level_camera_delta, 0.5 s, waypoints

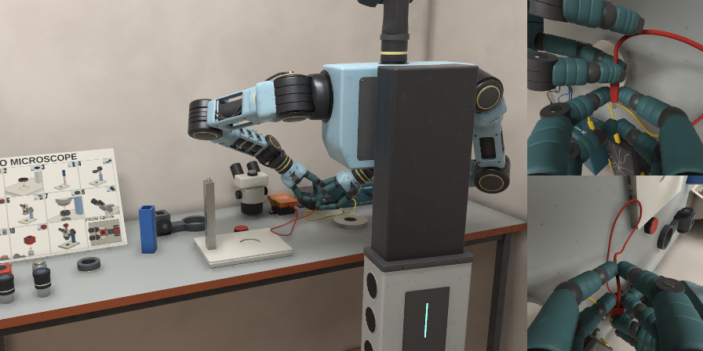R 173 512 1628, -75 64 16, -65 -75 -6, 0, tips 19 -4 133, 19 9 133, -19 14 131, -19 -6 132. L 158 505 1689, 69 71 13, -71 70 -6, 2, tips 19 8 131, 19 -10 131, -19 -3 129, -19 7 129. Base. Camera 607, 0 25 97, 100 1 0

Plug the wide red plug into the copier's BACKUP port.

R500500500500500500500t500511495i500485493m500490496r500511494 L500500500500500500498t500484492i500525487m500517490r500483491 B500500500
